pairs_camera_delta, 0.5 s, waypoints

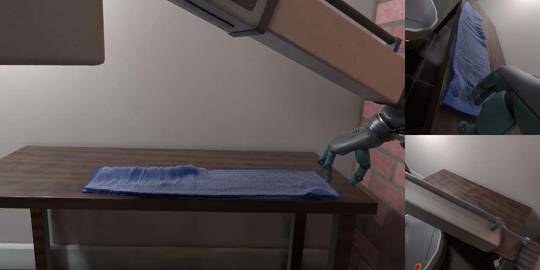R 322 101 775, -1 90 44, -93 -17 33, 36, tips 15 22 122, 21 73 123, 4 73 123, -13 74 120, -27 75 108. Camera 310, 3 -97 -23

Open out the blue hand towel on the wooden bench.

position x=+0 y=+5 z=+3 rotation rx=+0.5 ry=-5.3 rz=-1.7 grip=-1 thumb thumb_x=+0 thumb_y=+0 thumb_z=+0 index index_x=+0 index_y=+0 index_z=+0 middle middle_x=+0 middle_y=+0 middle_z=+0 ring ring_x=+0 ring_y=+0 ring_z=+0 little little_x=+0 little_y=-1 little_z=+0
